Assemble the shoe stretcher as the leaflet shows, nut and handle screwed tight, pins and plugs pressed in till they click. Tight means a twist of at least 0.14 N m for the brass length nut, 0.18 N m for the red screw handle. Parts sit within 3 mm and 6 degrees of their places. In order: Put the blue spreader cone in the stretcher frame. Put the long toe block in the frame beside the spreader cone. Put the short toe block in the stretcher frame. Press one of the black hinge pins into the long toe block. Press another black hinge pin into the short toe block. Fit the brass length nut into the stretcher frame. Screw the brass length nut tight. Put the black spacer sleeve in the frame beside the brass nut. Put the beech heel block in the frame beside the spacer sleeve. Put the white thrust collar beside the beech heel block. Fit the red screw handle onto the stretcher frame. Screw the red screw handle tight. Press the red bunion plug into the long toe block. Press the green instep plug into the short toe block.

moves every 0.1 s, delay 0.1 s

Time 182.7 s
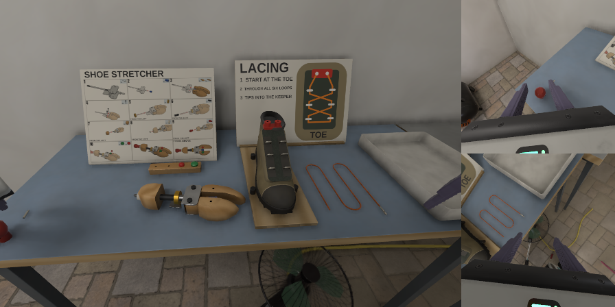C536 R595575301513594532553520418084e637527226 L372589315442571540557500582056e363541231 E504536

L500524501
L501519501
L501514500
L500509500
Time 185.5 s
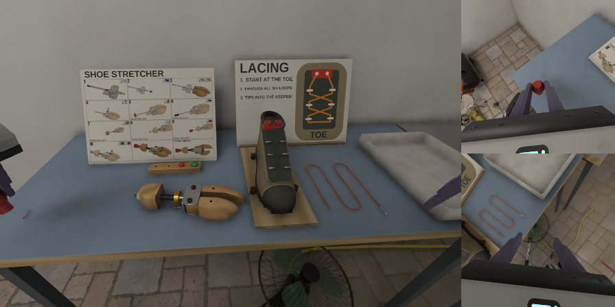C536 R595574301513594532553520418084e637527226 L385579320461590519542499591032e367538249 E504536

L559498524493489478500
L560501526494489478500
L561502526494489478500
L561504526495489477500e522500529
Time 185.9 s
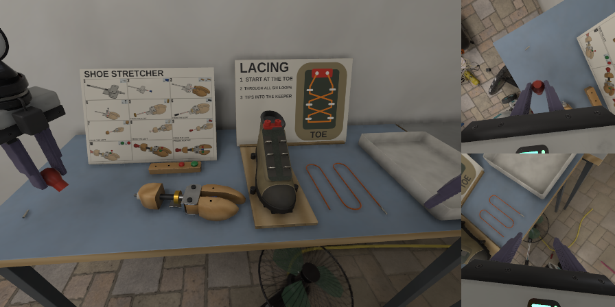C536 R595574301513594532553520418084e637527226 L410575330490599504525499597032e377534269 E504536

L555512524496489478500e516505520
L545520521498490481500e509511511
L529523514500493487500
L514520507501497493500
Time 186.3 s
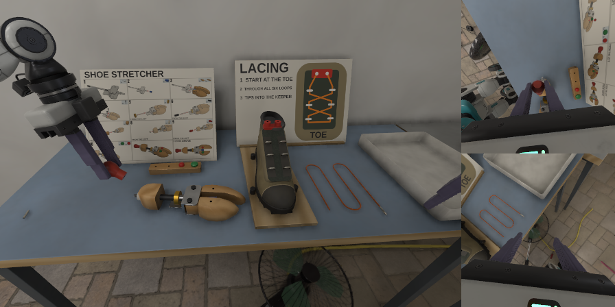C536 R595575301513594532553520418084e637527226 L434580340521598497509501600032e384536279 E504536

L504511502501499497500
L500504501
hold
hold
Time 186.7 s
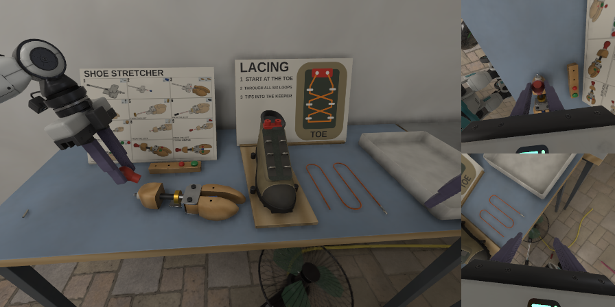C536 R595574301513594532553520418084e637527226 L438585342528596499506500600032e384539279 E504536

hold
hold
hold
hold
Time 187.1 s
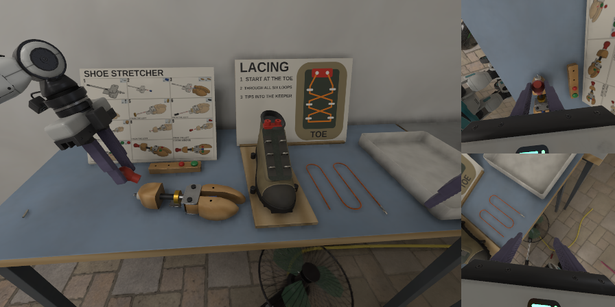C536 R595574301513594532553520418084e637527226 L437586342528596499506500600032e384539279 E504536

hold
L487502500
L475506501
L476513501
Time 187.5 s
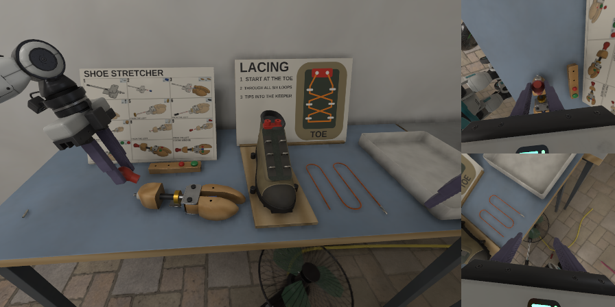C536 R595574301513594532553520418084e637527226 L435586342527596499506499600032e383539278 E504536

L484519500
L493522500
L499523500500499500500
L502518500
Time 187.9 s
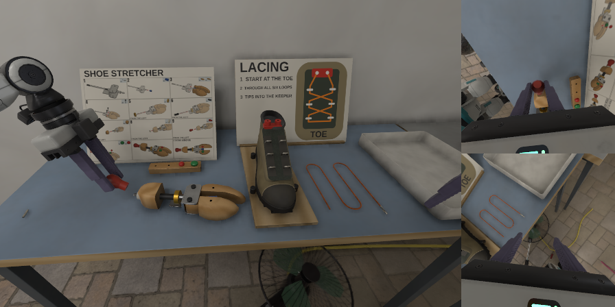C536 R595574301513594532553520418084e637527226 L428593343528596499506500600032e381542275 E504536

L503511500
L504505500
L505502500
L504500500
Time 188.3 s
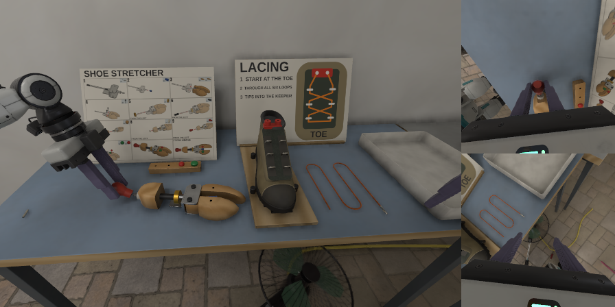C536 R595574301513594532553520418084e637527226 L429599343528596499505500600032e381544275 E504536

L504500499
L503500499
L502501500
L501502500500500497500
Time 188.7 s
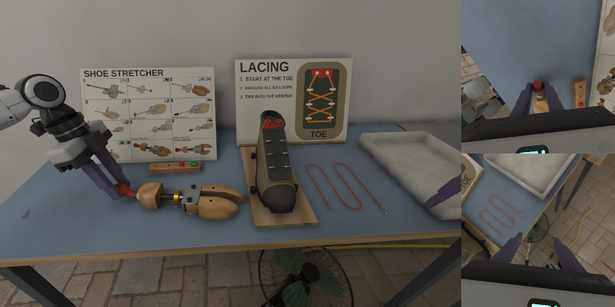C536 R595574301513594532553520418084e637527226 L431599342528596499505500600032e381545275 E504536

L501503500500500494500
L500504500499500489500
L500505500499501486500
L500505500499500484500
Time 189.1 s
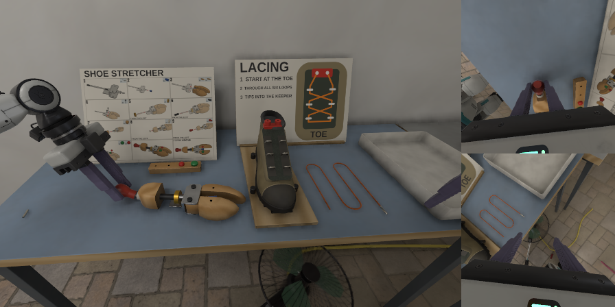C536 R595574301513594532553520418084e637527226 L431600343537593498505500600032e380546274 E504536

L500504500499500484500e495505492
L501504500499500484500
L502504500499500485500
L503503500499500487500
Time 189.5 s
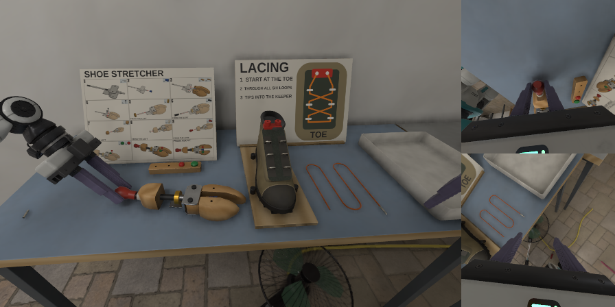C536 R595574301513594532553520418084e637527226 L431603342559581497506500600032e378550271 E504536

L502502500500500490500
L503501500500500495500
hold
hold
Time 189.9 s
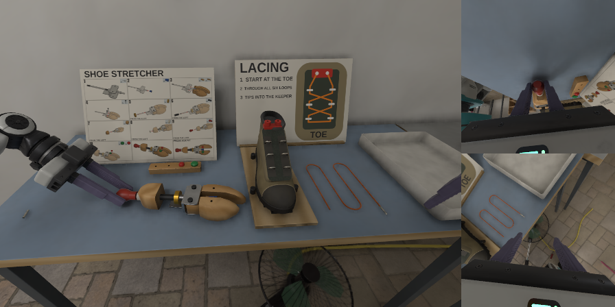C536 R595574301513594532553520418084e637527226 L432604342570571496506500600032e378553270 E504536

L502500500
hold
R500500500500500500504 L501500500500500499513
hold
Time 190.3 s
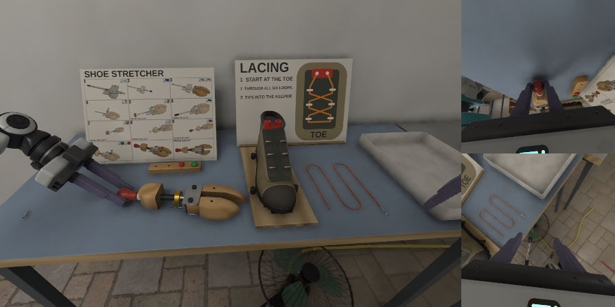C536 R595574301513594532553520418084e637527226 L433604342570571496506500600032e378553270 E504536

hold
hold
R499499500500499500500 L499499500
R485494506500491499500 L495488500
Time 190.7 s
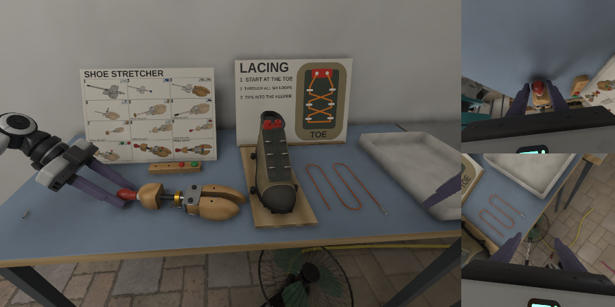C536 R595574301513594532554520418088e637527226 L433604342570571496506500600045e378553270 E504536

R467486513500481497500 L491474501
R452483518501473496500 L490469503505498504500
R443484521501468497500e481465531 L492473504512495510500
R439489522502466497500e478468533 L495476506519492515500
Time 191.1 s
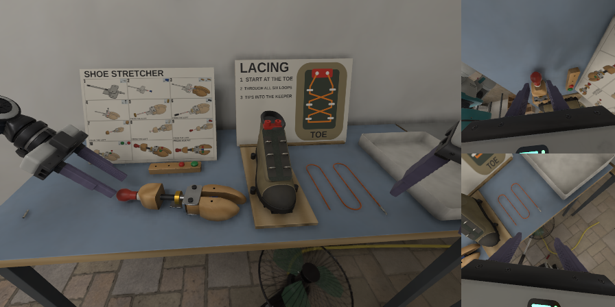C536 R579569307507593535577517439088e633518234 L429593343567574502504494600045e377550269 E504536

R437496523503466497500e476475535 L498478509523491518500
R436500523503466497500e474482537 L504485511524491520500
R436500523503465497500e472487538 L509493513523491521500
R436500523503465498500e471492537 L508503513522491521500
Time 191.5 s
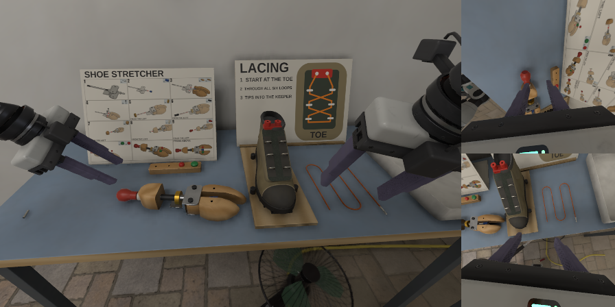C536 R551567316493592538598513486088e622506250 L430586348541583537497461592045e370544257 E504536

R436499523503465499500e469496537 L504512511522491522500
R436499522504466499500e468501536 L501514508519492519500
R436499522505466500500e467506535 L500512505514493515500
R436500522505465501500e465510535 L499507503508496509500
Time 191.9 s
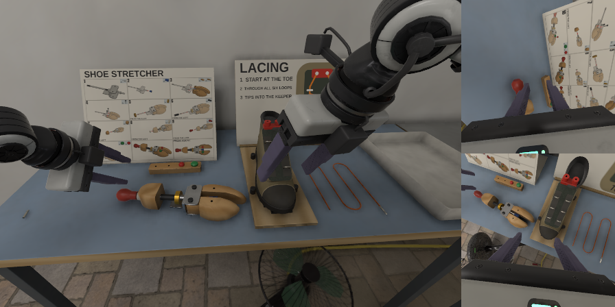C536 R523567326477591534592509538088e607503267 L432590352510576564502435576045e370545257 E504536

R437500522505465501500
R440507520505466501500 L499500500501500501500
R445518518505466501500 L499501500
R453532515505466502500
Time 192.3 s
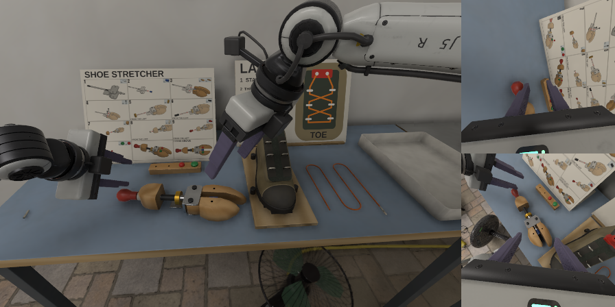C536 R496569334462590522560506580088e590509282 L431591352504573568504431573045e370546259 E504536

R460545513505466503500
R467548511505469503500
R473546508504474502500
R483540505503483502500
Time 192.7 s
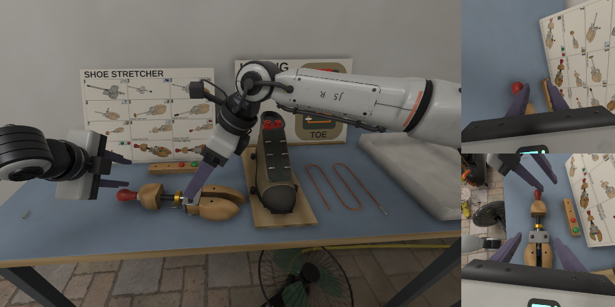C536 R478587339452587506515502599088e575527293 L431591352504573568504432573045e370546258 E504536

R494536503
R500528502
R501520501
R501511501
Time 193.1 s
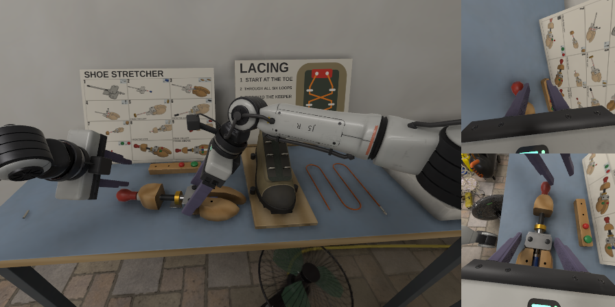C536 R475601339450587502505500600088e570538295 L431591352504573568504432573045e370546259 E504536

hold
hold
hold
R500501501500500500460 L500500500500499500460
R500501500500500500460 L500500500500500500460
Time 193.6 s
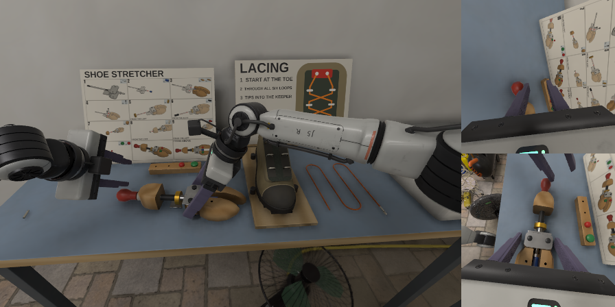C536 R475603340450587503505500600088e570540295 L431591352504573568504432573045e370546259 E504536

R500500500500500500460 L500500500500500500460
R500499500500500500460
R500500500500500500490
R500500500500500500490 L501500500500500500476
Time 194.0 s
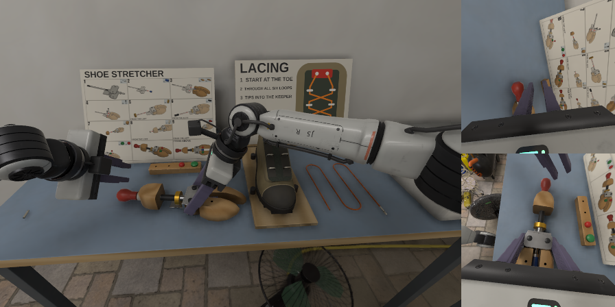C536 R475604340450587503505500600068e570540295 L431591352504573568504432573013e370546259 E504536

R500500500500500500490
L500500500
L500504497
L499514491
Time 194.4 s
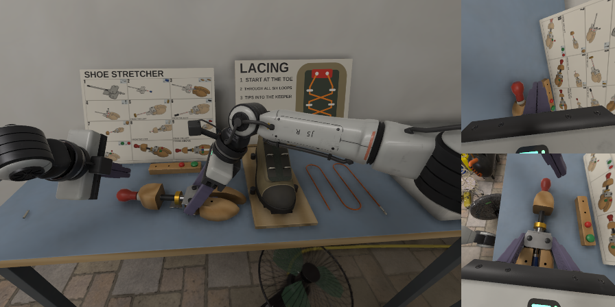C536 R475604340450587503505500600068e570540295 L431591352504573568504431573000e370546259 E504536

L499521491
L500520502
L501517512
L501514514
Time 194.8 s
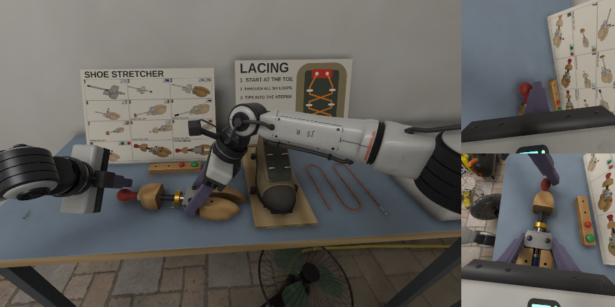C536 R475604340450587502505500600068e570540295 L431599351504573568504431573000e370548257 E504536

L500512509
L500510499
L500506491
L499499486
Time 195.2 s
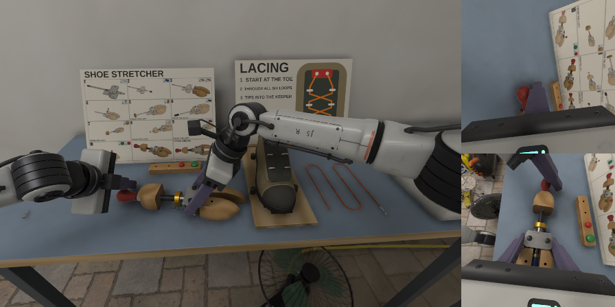C536 R475603340451587502504500600068e570540295 L431604354504572569504431572000e371550260 E504536

L499493483
L500488483
L500488486
L501489497
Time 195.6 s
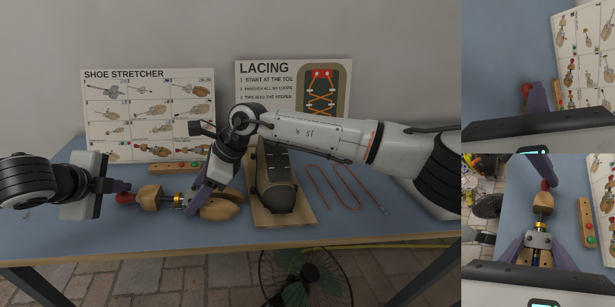C536 R475603339450587501503500600068e570540295 L431600348503572569504431572000e369548256 E504536

L501494507
L501504514
L501512516
L501514515
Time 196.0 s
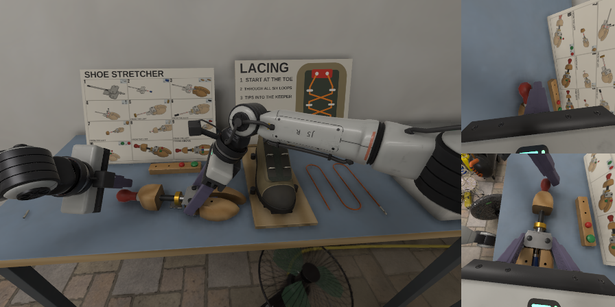C536 R475603340450586502505500600068e570540295 L431600351504573568504432573000e370548257 E504536

L500512509
L499510499
L500505491
L499499485
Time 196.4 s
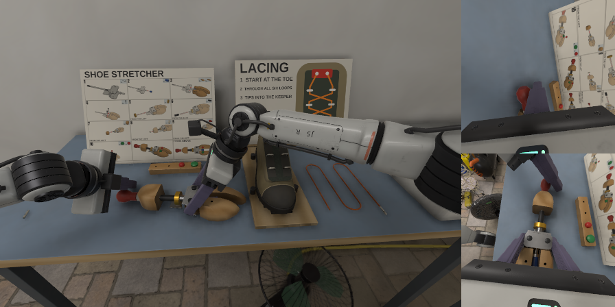C536 R475603340450587502504500600068e570540295 L431604354504572569504431572000e371550260 E504536

R500500501 L499493483
L499489483
L500488487
L500489497
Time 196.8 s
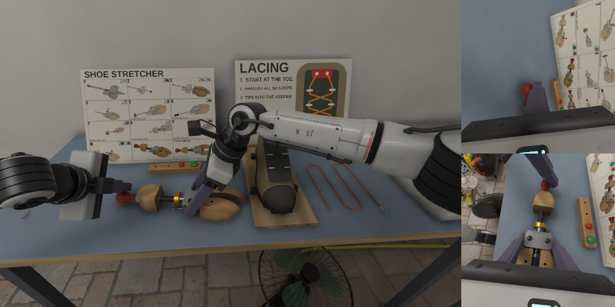C536 R475603339450587501503500600068e570540295 L431600348504572569504431572000e369549256 E504536

L501494507
L501504514
L501512516e505502511
L500514514
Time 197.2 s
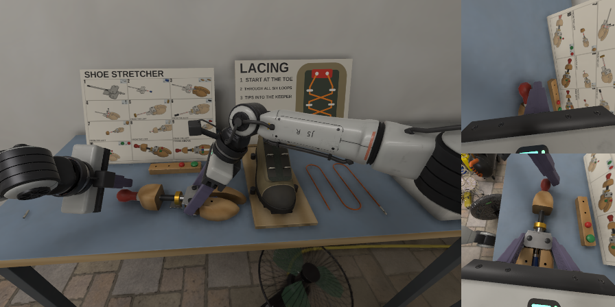C536 R475603340450586502505500600068e570540295 L431600351504573568504432573000e370549257 E504536

L500511509
L500511499
L500506491
L499499485
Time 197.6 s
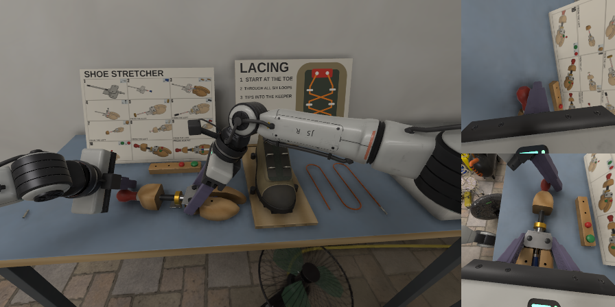C536 R475603340450587502504500600068e570540295 L431603354504572569504431572000e371550260 E504536

L499493483
L499488483
L500489485
L500495490
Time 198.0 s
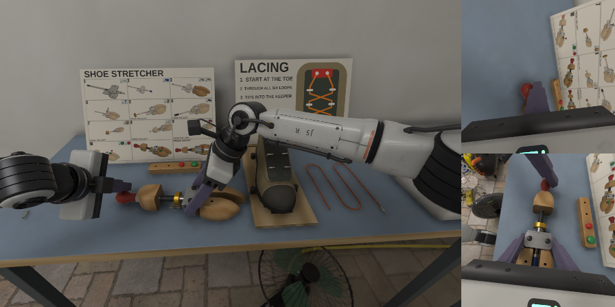C536 R475603339450587501503500600068e570540295 L431599348503572569504431572000e369548256 E504536

hold
hold
L500498502
L501495508
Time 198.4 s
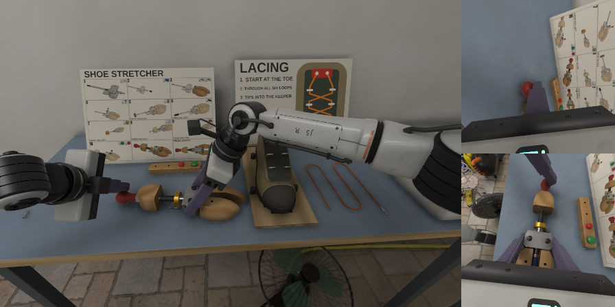C536 R475603339450587501503500600068e570540295 L431598347503572569504431572000e369547254 E504536

L501501514
L501511516
L501514515
L501512511
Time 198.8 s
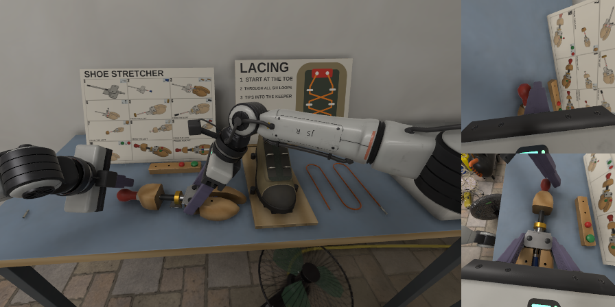C536 R475603340450587502505500600068e570540295 L431600352504573568504432573000e370548258 E504536

L500510501
L500508492
L499500487
L499495484
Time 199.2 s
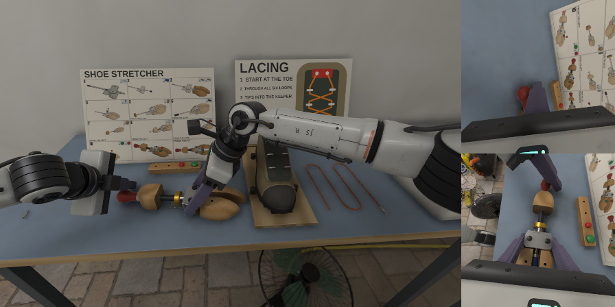C536 R475603340451587502504500600068e570540295 L431603353504572569504431572000e371550259 E504536

L499490484
L499488484
L500488493
L500492504
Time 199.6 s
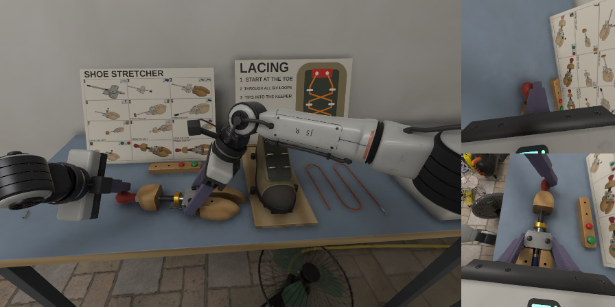C536 R475603339450587501503500600068e570540295 L431599347504572569504431572000e369548255 E504536

L501501513
L501511517
L501514515
L500512511
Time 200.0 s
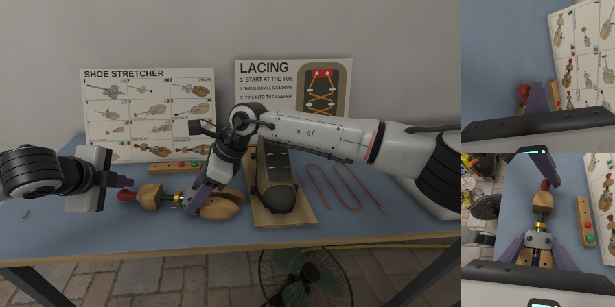C536 R475603340450586502505500600068e570540295 L431601353504573568504432573000e370549258 E504536

L500510502
L500508493
L500500487
L499494483
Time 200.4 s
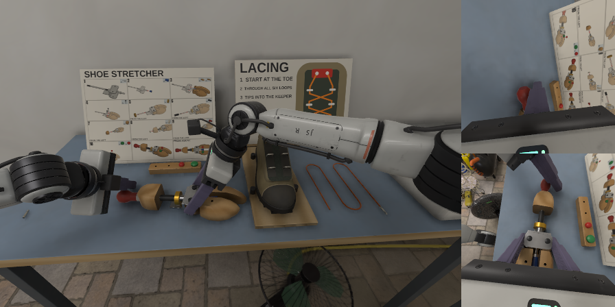C536 R475603340450587502504500600068e570540295 L431603353504572569504431572000e371550259 E504536

L499489483
L499488484
L500489494
L500492504
